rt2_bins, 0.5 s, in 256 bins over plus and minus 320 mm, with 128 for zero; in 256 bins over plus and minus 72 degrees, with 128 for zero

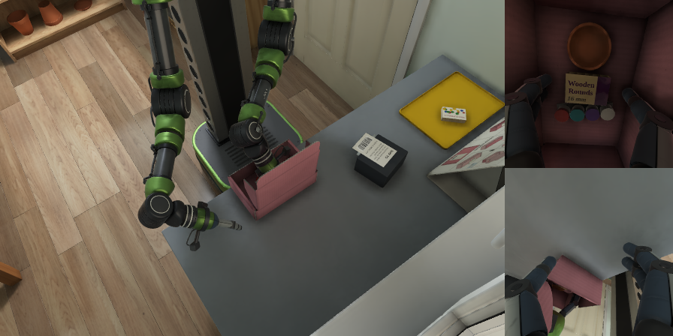R 549 -391 786, -2 35 -93, -70 -67 -24, 98, tips 0 -58 146, 12 57 147, -12 57 147. L 504 -159 740, 0 17 -98, 100 0 0, 108, tips 0 60 146, 12 -61 147, -12 -69 146. Base. Camera 1023 -474 1845, -47 22 -86, 55 83 -9

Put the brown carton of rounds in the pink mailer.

0 128 128 128 128 128 128 55 128 128 128 128 128 128 128 128 128 128 133 162 127 120 128 49 128 125 129 128 130 128 128 135 130 128 128 128
